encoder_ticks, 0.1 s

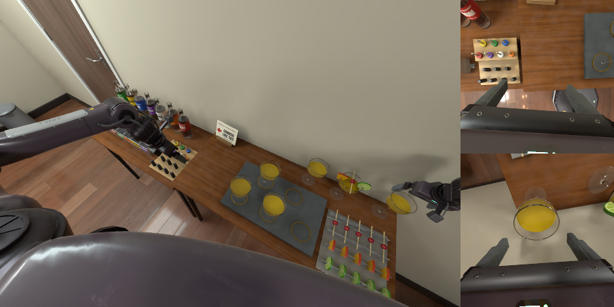R joints 74 68 -106 56 -39 5 108, 531 -628 179, 35 -15 -93, 39 92 0, 110. L joints 62 77 -78 106 -59 -11 89, 473 341 243, 27 -13 -96, -43 -90 0, 110. Torso joints 939. Base. Camera 127 16 819, 56 14 -81, 23 -97 0
2885,2826,845,2688,1607,2107,3277,110,2750,2921,1164,3258,1374,1928,3064,110,939,0,0,2048

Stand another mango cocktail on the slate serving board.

2885,2826,845,2688,1607,2107,3277,110,2749,2921,1164,3257,1374,1929,3063,110,939,0,0,2048
